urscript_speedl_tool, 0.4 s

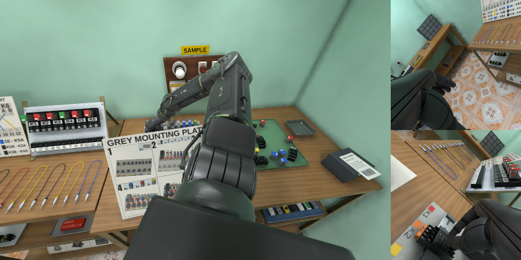R -192 532 525, -1 100 0, -99 -1 -13, 0, tips 12 34 105, 14 46 105, 6 36 62, -8 34 55, -18 32 50. L -506 246 -214, 0 100 0, 97 0 -26, 81, tips 13 10 103, 18 -89 104, 3 -90 105, -11 -90 102, -24 -88 86. Base. Head -75 43. Camera 1407, 0 68 73, 100 0 0

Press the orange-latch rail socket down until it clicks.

speedl(in_tool([-0.010, 0.001, 0.005, 0.00, 0.00, 0.00]), a=5) # right
rq_move(255) # right
set_thumb([0.002, 0.016, -0.007]) # right
set_index([0.006, -0.018, -0.005]) # right
set_middle([0.000, 0.000, -0.004]) # right
set_ring([0.000, 0.000, -0.007]) # right
set_little([0.002, -0.001, -0.004]) # right
speedl(in_tool([0.000, 0.000, 0.000, 0.00, 0.00, 0.00]), a=5) # left
rq_move(0) # left
set_thumb([0.000, 0.000, 0.000]) # left
set_index([0.000, 0.000, 0.000]) # left
set_middle([0.000, 0.000, 0.000]) # left
set_ring([0.000, 0.000, 0.000]) # left
set_little([0.000, 0.000, 0.000]) # left
set_base([0.000, 0.000, 0.000])
set_head([0.00, 0.00])
